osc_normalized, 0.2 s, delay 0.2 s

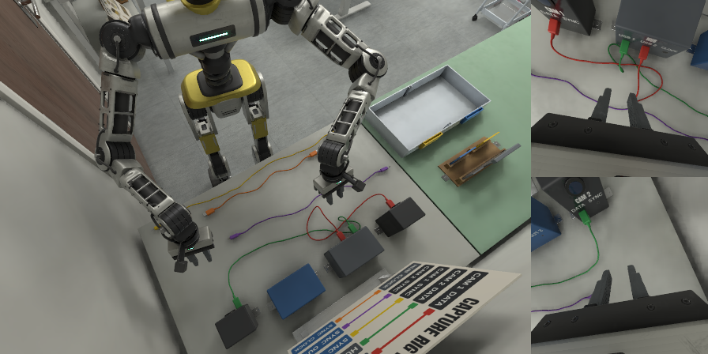R 574 -229 117, 35 -1 -94, -4 -100 0, 30. L 532 218 117, 30 12 -95, 24 -97 -5, 30. Base. Camera 733 -64 926, -39 11 -91, 33 94 -3

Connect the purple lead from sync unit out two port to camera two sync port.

[-0.037, 0.082, -0.018, -0.023, -0.010, -0.220, 0.46, -0.046, 0.153, -0.018, 0.023, -0.026, 0.217, 0.46, 0.000, 0.000, 0.000]
